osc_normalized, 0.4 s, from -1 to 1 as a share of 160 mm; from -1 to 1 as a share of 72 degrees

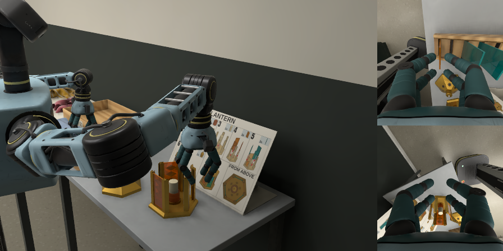R 427 -291 271, 0 0 -100, -98 18 0, 22, tips 18 -19 131, 19 20 131, -19 19 131, -19 -19 131. L 256 397 163, -10 -3 -99, 96 26 -11, 14, tips 19 15 131, 19 -15 131, -19 -15 131, -19 15 131. Base. Camera 61 -1004 704, 40 84 -35, 90 -43 1

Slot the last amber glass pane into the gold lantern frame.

[0.000, 0.000, 0.000, 0.000, 0.000, 0.000, 0.60, 0.000, 0.000, 0.000, 0.000, 0.000, 0.000, 0.000, 0.000, 0.000, 0.000, 0.000, 0.000, -0.003, -0.012, -0.042, 0.000, 0.000, 0.000, 0.75, 0.000, 0.000, 0.000, 0.000, 0.000, 0.000, 0.000, 0.000, 0.000, 0.000, 0.000, 0.000, 0.000, 0.000, 0.000]
